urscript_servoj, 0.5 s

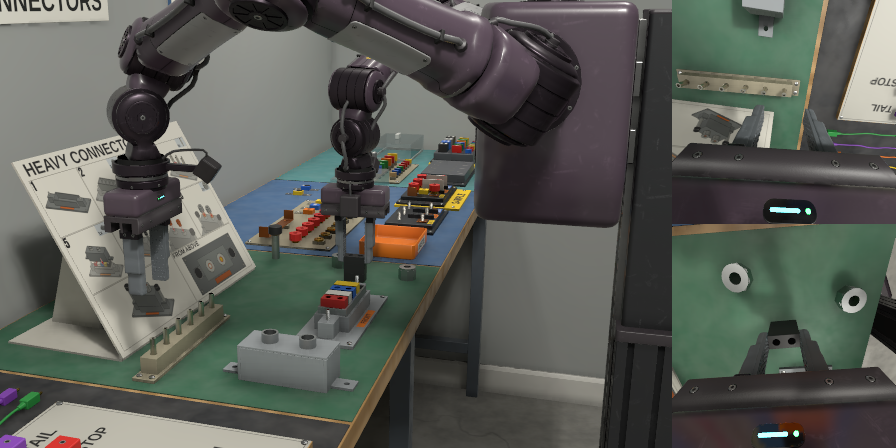R joints 113 44 -127 127 -64 1 -104, 366 -177 48, 0 0 -100, -100 -2 0, 36. L joints 123 39 -131 95 -69 23 -39, 520 251 132, 0 0 -100, 0 100 0, 47. Torso joints 739. Base. Camera 11 1108 464, 28 -92 -26, -96 -29 0
servoj([1.9744, 0.7707, -2.2178, 2.2140, -1.1146, 0.0236, -1.8079]) # right
rq_move(171) # right
servoj([2.1406, 0.6874, -2.2863, 1.6646, -1.2011, 0.3963, -0.6736]) # left
rq_move(145) # left
set_torso([0.739])
set_base([0.000, 0.000, 0.0000])

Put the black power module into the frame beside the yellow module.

servoj([1.9931, 0.6533, -2.1217, 2.2201, -1.1704, 0.1133, -1.6652]) # right
rq_move(255) # right
servoj([2.1404, 0.6880, -2.2868, 1.6642, -1.2006, 0.3963, -0.6745]) # left
